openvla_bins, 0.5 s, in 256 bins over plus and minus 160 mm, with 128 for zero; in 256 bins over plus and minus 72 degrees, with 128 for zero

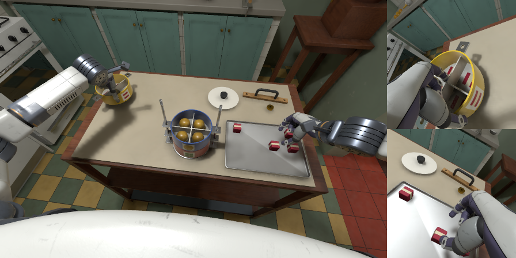R 312 21 581, -24 49 84, 10 -85 52, 25, tips 15 19 124, 15 75 125, 6 43 74, -10 40 66, -21 39 60. L -342 -159 737, 0 56 83, 38 77 -52, 48, tips 15 -4 125, 15 -90 126, 6 -45 63, -10 -43 56, -22 -42 51. Base. Head 7 56. Camera 602, 0 -56 -83

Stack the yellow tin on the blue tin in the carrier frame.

128 139 145 128 129 129 66 128 128 128 128 128 128 128 128 128 128 128 128 128 128 128 128 128 128 128 128 128 87 128 128 128 128 128 128 128 128 128 128 128 128 128 128 128 128 128 128 128 128
